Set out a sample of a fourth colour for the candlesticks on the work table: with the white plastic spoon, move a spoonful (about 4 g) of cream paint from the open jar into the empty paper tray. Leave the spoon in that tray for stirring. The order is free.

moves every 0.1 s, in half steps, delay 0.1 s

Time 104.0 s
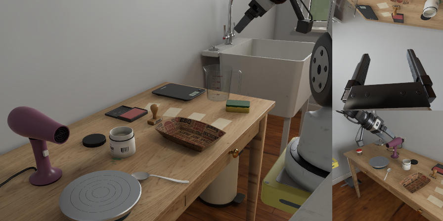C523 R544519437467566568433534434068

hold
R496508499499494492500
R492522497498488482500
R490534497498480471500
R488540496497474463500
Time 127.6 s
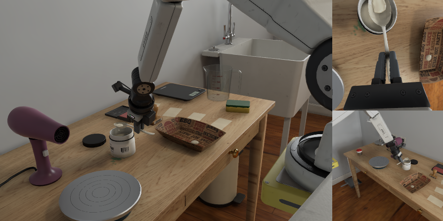C523 R475596455486588545561472574007

hold
hold
hold
hold
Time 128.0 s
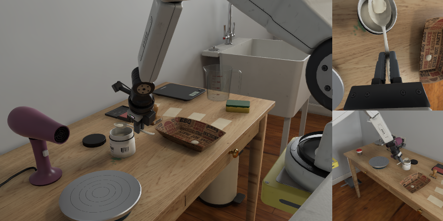C523 R475596455486588545561472574007

hold
hold
hold
hold
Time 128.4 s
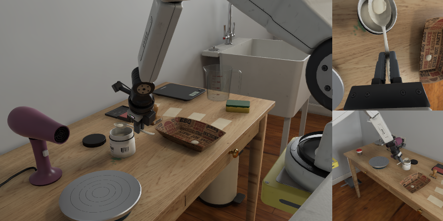C523 R475596455486588545561472574007

hold
hold
hold
hold
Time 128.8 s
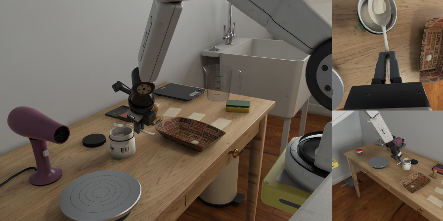C523 R475596455486588545561472574007

hold
hold
hold
hold
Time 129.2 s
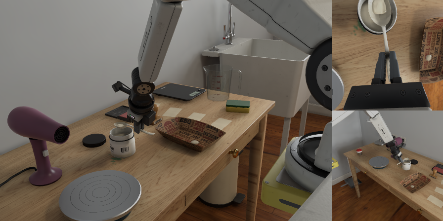C523 R475596455486588545561472574007

hold
hold
hold
hold
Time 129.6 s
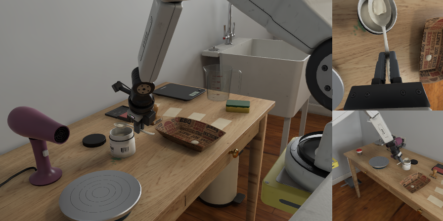C523 R475596455486588545561472574007

hold
hold
hold
hold
